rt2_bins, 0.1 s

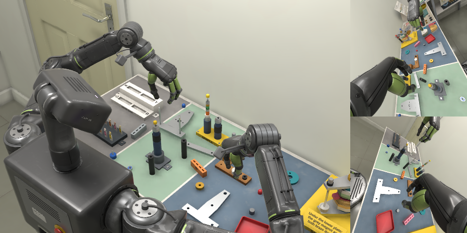R 376 -232 1007, 0 0 -100, 47 88 0, 15, tips 15 25 125, 15 68 126, 6 43 74, -10 40 66, -21 39 60. L 462 86 1064, 0 0 -100, -29 96 0, 32, tips 15 -23 124, 24 -70 125, 6 -71 125, -10 -40 66, -21 -39 60. Base. Camera -405 -712 1926, 59 51 -62, 63 -77 -3

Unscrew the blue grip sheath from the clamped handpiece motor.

0 128 128 128 128 128 128 213 128 128 128 128 128 128 128 128 128 128 128 128 128 128 128 126 129 126 128 128 113 168 128 128 128 128 128 128 128 128 128 128 128 128 128 128 128 128 128 128
